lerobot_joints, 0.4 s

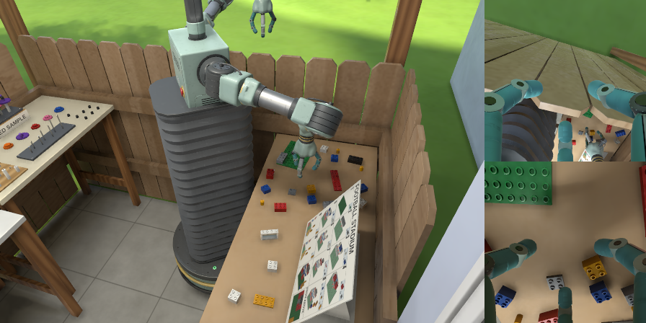R joints 82 52 -124 121 -137 70 -48, 357 -269 71, 0 0 -100, 29 -96 0, 74, tips 0 -45 146, 39 22 146, -39 23 146. L joints 110 54 -76 116 -123 146 20, 383 270 479, 0 0 -100, 99 17 0, 59, tips 0 38 147, 33 -19 147, -33 -19 147. Torso joints 484. Base. Camera -190 -1223 1014, 21 74 -64, 95 -32 -5
{"right_j1.pos": 82.1, "right_j2.pos": 52.2, "right_j3.pos": -123.9, "right_j4.pos": 120.8, "right_j5.pos": -137.2, "right_j6.pos": 69.9, "right_j7.pos": -48.0, "right_grip.pos": 52, "right_thumb_x.pos": 0.0, "right_thumb_y.pos": -44.7, "right_thumb_z.pos": 146.3, "right_index_x.pos": 39.0, "right_index_y.pos": 22.4, "right_index_z.pos": 146.3, "right_middle_x.pos": -39.2, "right_middle_y.pos": 22.5, "right_middle_z.pos": 146.4, "left_j1.pos": 110.5, "left_j2.pos": 54.0, "left_j3.pos": -75.5, "left_j4.pos": 116.1, "left_j5.pos": -122.6, "left_j6.pos": 145.7, "left_j7.pos": 20.2, "left_grip.pos": 42, "left_thumb_x.pos": 0.0, "left_thumb_y.pos": 37.7, "left_thumb_z.pos": 146.7, "left_index_x.pos": 32.6, "left_index_y.pos": -18.7, "left_index_z.pos": 146.9, "left_middle_x.pos": -32.6, "left_middle_y.pos": -18.7, "left_middle_z.pos": 146.9, "t1.pos": 484.0, "forward.pos": 0.0, "left.pos": 0.0, "turn_left.pos": 0.0}

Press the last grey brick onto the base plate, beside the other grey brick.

{"right_j1.pos": 83.2, "right_j2.pos": 61.6, "right_j3.pos": -124.2, "right_j4.pos": 113.3, "right_j5.pos": -130.1, "right_j6.pos": 65.0, "right_j7.pos": -50.3, "right_grip.pos": 52, "right_thumb_x.pos": 0.0, "right_thumb_y.pos": -44.6, "right_thumb_z.pos": 146.1, "right_index_x.pos": 38.9, "right_index_y.pos": 22.5, "right_index_z.pos": 146.4, "right_middle_x.pos": -38.8, "right_middle_y.pos": 22.4, "right_middle_z.pos": 146.4, "left_j1.pos": 110.8, "left_j2.pos": 53.9, "left_j3.pos": -75.7, "left_j4.pos": 115.9, "left_j5.pos": -122.6, "left_j6.pos": 145.9, "left_j7.pos": 20.0, "left_grip.pos": 42, "left_thumb_x.pos": 0.0, "left_thumb_y.pos": 37.9, "left_thumb_z.pos": 146.7, "left_index_x.pos": 32.8, "left_index_y.pos": -18.9, "left_index_z.pos": 146.9, "left_middle_x.pos": -32.8, "left_middle_y.pos": -18.9, "left_middle_z.pos": 146.9, "t1.pos": 482.1, "forward.pos": 0.2, "left.pos": 0.0, "turn_left.pos": 0.0}
